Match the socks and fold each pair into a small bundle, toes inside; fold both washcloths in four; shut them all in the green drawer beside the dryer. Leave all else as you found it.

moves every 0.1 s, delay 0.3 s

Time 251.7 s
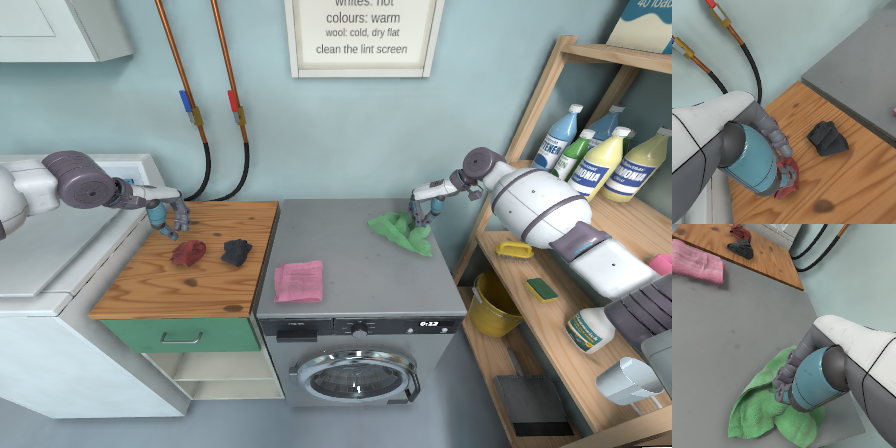C540 R567639415500600500412500547000t519549653i530561654m506564655e623594299 L389620382500600500483500402014t521459653i529424655m506424655e331537258 E500540

Ri500503500
Ri500503500
hold
Rt501503499
hold
Ri501503500
Ri501503500m500499500
Ri501503500
Ri500504500
Ri500504500
Ri500504500
Ri501504500
Ri501504500
Ri501504500
Ri500504500
Ri500504500
Ri500504500
Ri501504500
Ri501504500
Ri501504500
Ri500504500
Ri500504500
Ri500504500
Rt501502499i501504500
Ri501504500
Rt501503499i501504500
Ri500504500
Rt501504499i500504500
Ri500504500
Ri501504500
Rt501503499i501504500
Ri501504500
R500501499500498500500i500504500
R500503498500495500500i500504500
R499507498500491500500i500504500
R499512497500487500500i501504500
R499515497500484500500i501504500
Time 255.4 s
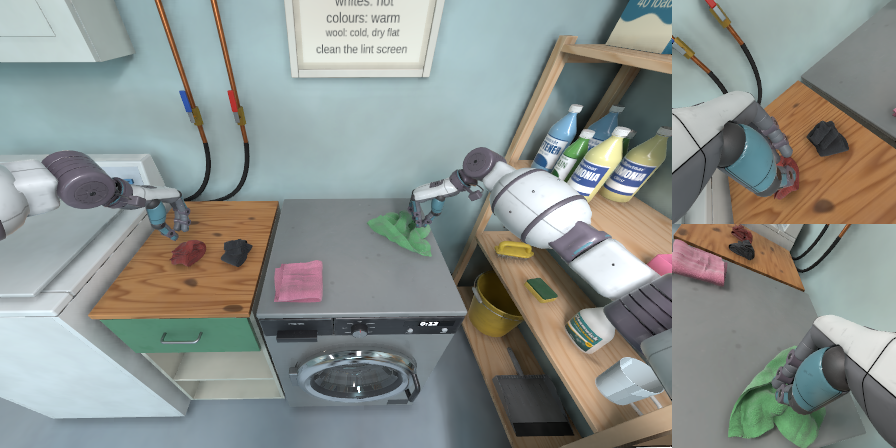C540 R567639415500600500411500546000t519549653i531561654m506563655e623594299 L389620382500600500483500402014t521459653i529424655m506424655e331537258 E500540

R500517497500483500500i501504500
R499518498500484500500i500504500m500500499
R500520499500486500500i500504500
R499521500499487500500i500504500
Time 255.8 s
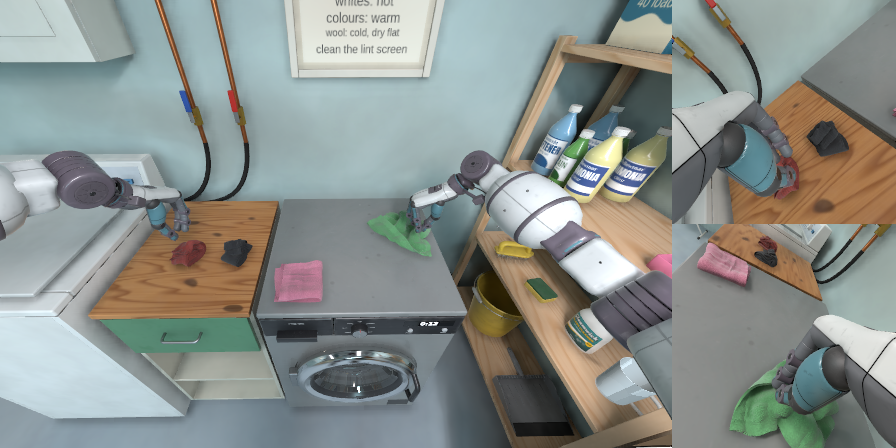C540 R567644414500600501404500528000t519549653i531561654m506563655e620595301 L389620382500600500483500402014t521459653i529424655m506424655e331537258 E500540

R501523500499489499500t501504499i501504500e485499511
R500521500500491499500i501504500
R501517500500493500500i501504500
R499511500500495500500i500504500
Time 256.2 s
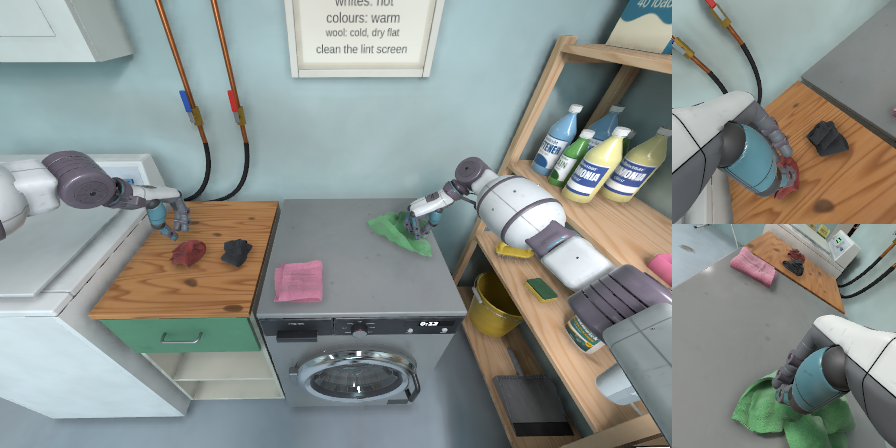C540 R567652414499600500400499509000t519549653i531561654m506563654e613596306 L389620382500600500483500402014t521459653i529424655m506424655e331537258 E500540

Ri500504500
R500501500t502508498i500497499m500495500
Rt503519494i499490496m500492498
Rt505528489i498483492m501489496
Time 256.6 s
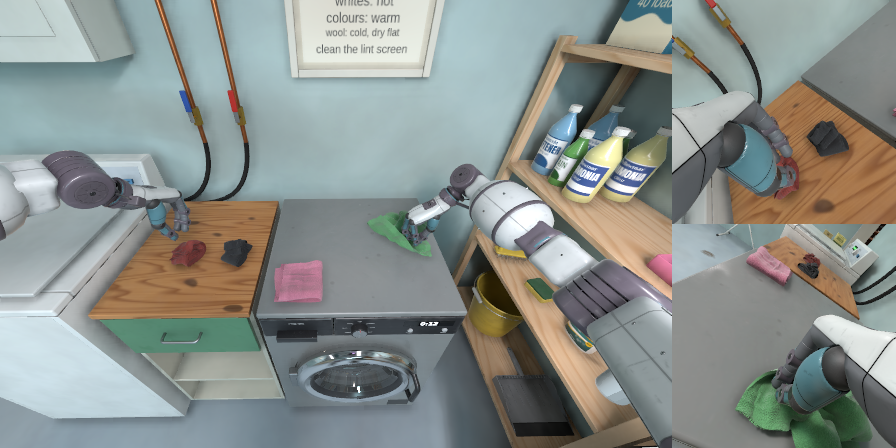C540 R567658413500600500400500500000t519549653i531561654m506564654e609596309 L389620382500600500483500402014t521459653i529424655m506424655e331537258 E500540

Rt505528488
R500502500t506528489
R500505500i500485493
R500508500
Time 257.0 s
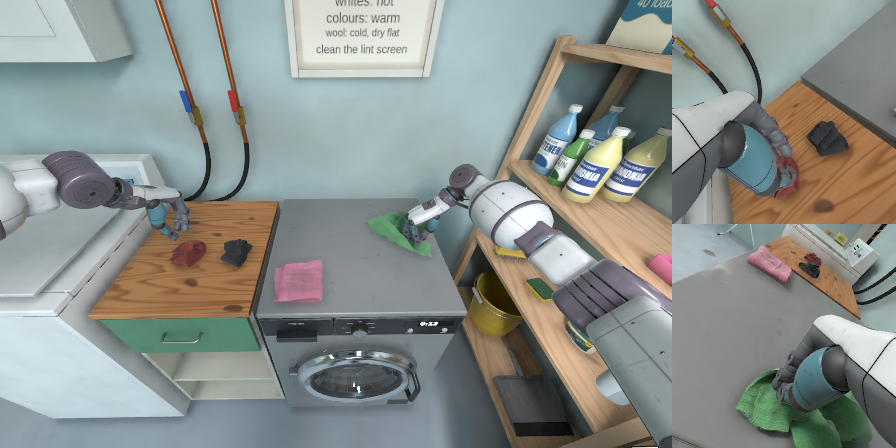C540 R567658413500600500400500500000t518551653i529558653m506560654e609596309 L389620382500600500483500402014t521459653i529424655m506424655e331537258 E500540

R500509500
R500508500t508529489i501484493
hold
hold
